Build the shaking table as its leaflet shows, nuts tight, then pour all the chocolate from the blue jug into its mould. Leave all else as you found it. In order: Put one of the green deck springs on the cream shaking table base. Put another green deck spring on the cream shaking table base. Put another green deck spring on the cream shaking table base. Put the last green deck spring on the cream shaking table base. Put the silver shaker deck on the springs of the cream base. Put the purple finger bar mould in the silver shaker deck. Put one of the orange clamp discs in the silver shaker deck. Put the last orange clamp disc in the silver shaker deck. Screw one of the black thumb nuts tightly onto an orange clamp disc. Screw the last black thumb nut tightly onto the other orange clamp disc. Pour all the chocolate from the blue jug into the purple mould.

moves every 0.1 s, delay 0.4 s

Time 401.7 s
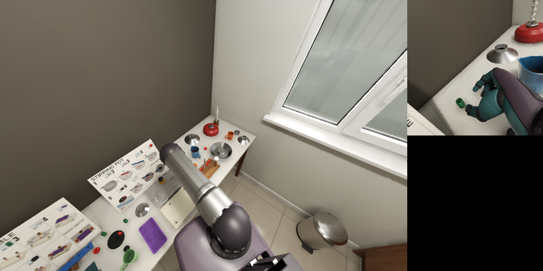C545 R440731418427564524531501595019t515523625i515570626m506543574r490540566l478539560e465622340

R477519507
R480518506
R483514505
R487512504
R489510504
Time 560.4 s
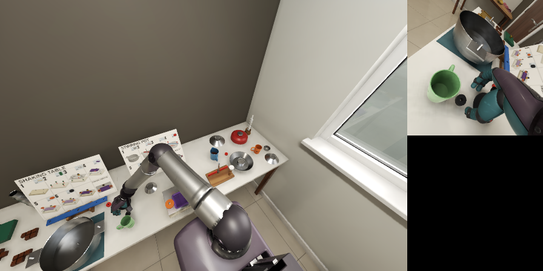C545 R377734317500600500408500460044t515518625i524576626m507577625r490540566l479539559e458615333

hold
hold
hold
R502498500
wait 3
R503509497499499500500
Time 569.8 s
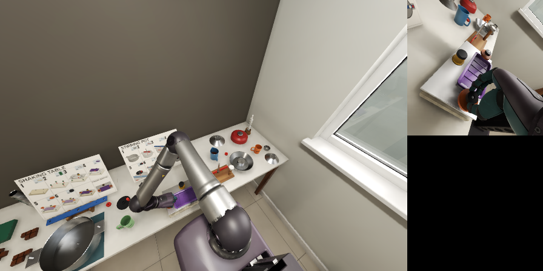C545 R448720324501600503596498527021t514528624i524564625m506563624r490543556l478542551e476611348

R503500500500571500500t505516496m500496499e557518521
R503500501500571500500
R503500501499571500500
R503500501499571500500
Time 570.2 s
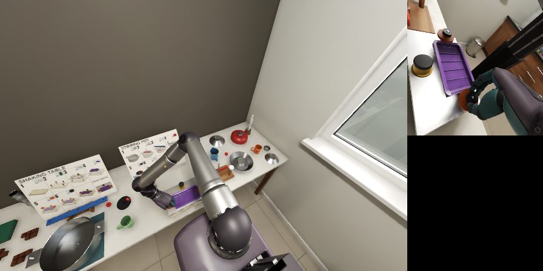C545 R448720323502600501590499456021t513528624i524564625m506563624r490543556l478542551e485616352

R503500500499571500500
R503500500500571500500
R503500500500570501500
R503500500500569501500
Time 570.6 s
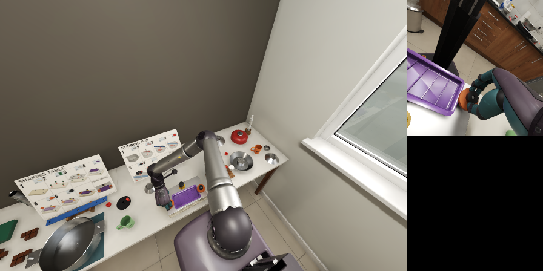C545 R447720323503600499526499404021t513528624i524564625m506564625r490543556l478542551e505620358

R503500499500568501500
R503500498499565501500
R502500497499560501500
R502499499500544501500e446456489
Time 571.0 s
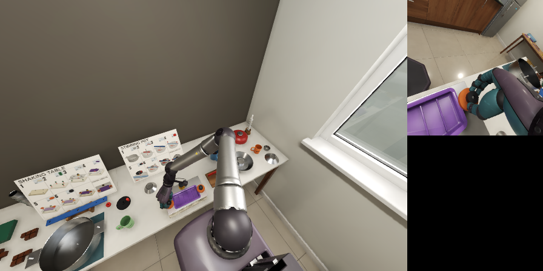C545 R447720323501600498446499416021t514528624i524564625m506564625r490543556l478542551e525616360

R502499501t506516496i498490497
R502500501501509500500
hold
hold
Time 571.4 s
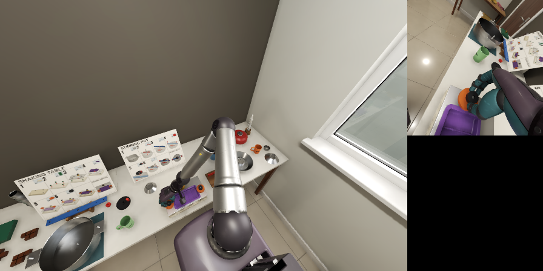C545 R447720323499600497403498476021t514528624i524564625m506564625r490543556l478542551e522599357

R502500500500499500500t502513497i498491498m500497499
R501500499500494500500t501505499i499496499m500499500
R500500498500478501500t500499500i500501500m500501500
R500500498500461500500t500497500i500502500m500503500
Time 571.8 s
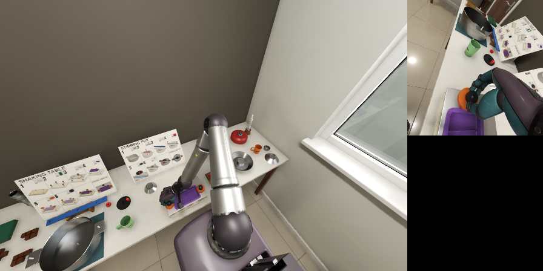C545 R447720324499600497401498489021t516528625i524565626m506564625r490543556l478542551e513594356

R501500500500449500500t500496500i500505500m500505500e563566510
R501499503501443501500t500494500i500507500m500508500r500498504l500499503
R500499503500438501500t499495500
R500499501500434501500m500504500r500498507l501498506
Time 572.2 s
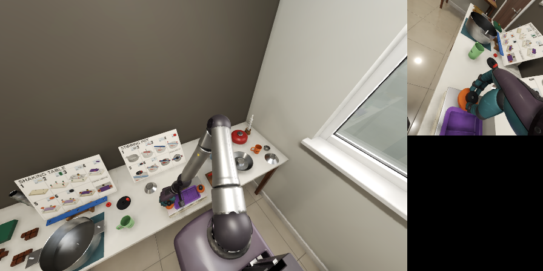C545 R447720323499600497406498467025t516525625i523566626m506565625r490543556l478542551e522600358

R500499499499430500500t499500500r500500504l500499503
R499499498499428500500r500500504l500500503
R499499497499427499500r500500502l500500502
R499499497500427499500r500500502e421493491
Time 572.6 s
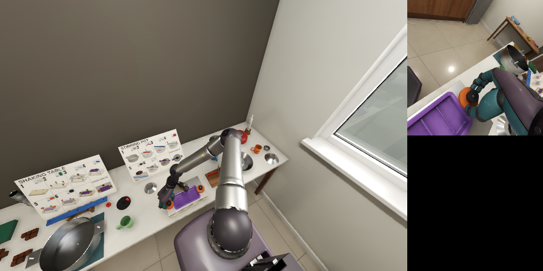C545 R447721323501600498442499418037t516520625i523573626m506573625r490541559l478541553e532617359

R500499498500427499500r500500502
R500498498500427499500l500500501
R500499498500427500500r500499501
R500499498501427500500r500499501
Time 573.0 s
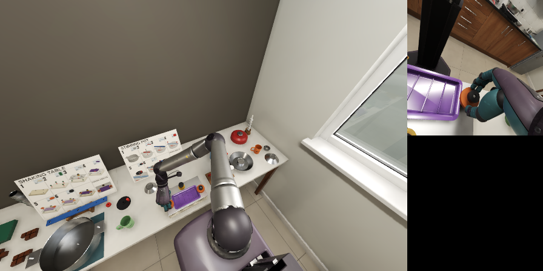C545 R447721323502600499524498403037t515521625i523573626m506573625r490541564l478540557e514625360

R500499498501426500500l501499501
R501499498501426500500
R501499498501427499500
R501499499501427500500e478477485
